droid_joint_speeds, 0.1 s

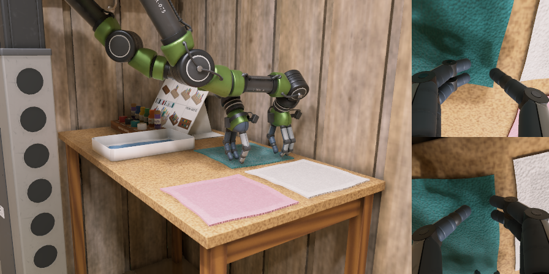R joints 22 24 63 38 -89 81, 599 -361 831, 4 -4 -100, -28 -96 3, 26, tips 0 -22 145, 12 21 146, -12 22 146. L joints -52 38 39 37 -54 109, 434 -314 830, 5 -1 -100, -27 -96 0, 26, tips 0 22 145, 12 -21 146, -12 -22 146. Torso joints 701. Base. Camera -479 -1083 1167, 69 69 -22, 71 -71 1

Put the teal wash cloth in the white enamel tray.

[0.02, -0.06, 0.05, 0.01, 0.05, -0.05, 0.85, 0.000, 0.052, -0.014, 0.000, -0.039, -0.014, 0.000, -0.038, -0.004, 0.00, 0.00, -0.02, 0.01, 0.02, -0.02, 0.89, 0.000, -0.067, -0.014, 0.000, 0.053, -0.012, 0.000, 0.045, -0.012, 0.000, 0.000, 0.000, 0.00]
